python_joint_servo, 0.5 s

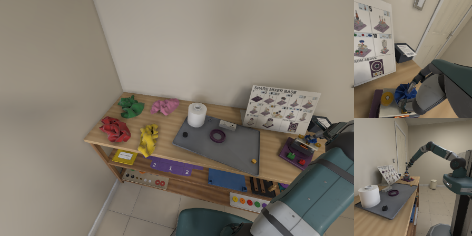R joints 42 52 70 16 28, 635 -475 147, 29 12 -95, 44 -90 2, 22, tips 18 19 125, 16 67 125, 6 44 63. Torso joints 687. Base. Camera 15 193 780, 69 15 -71, 21 -98 0
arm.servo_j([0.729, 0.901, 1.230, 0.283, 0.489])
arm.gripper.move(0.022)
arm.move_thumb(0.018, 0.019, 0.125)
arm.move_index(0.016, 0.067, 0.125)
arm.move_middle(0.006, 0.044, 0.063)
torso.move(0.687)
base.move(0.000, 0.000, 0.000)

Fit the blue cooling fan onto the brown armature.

arm.servo_j([0.729, 0.901, 1.229, 0.280, 0.490])
arm.gripper.move(0.008)
arm.move_thumb(0.016, 0.034, 0.122)
arm.move_index(0.017, 0.055, 0.122)
arm.move_middle(0.006, 0.045, 0.063)
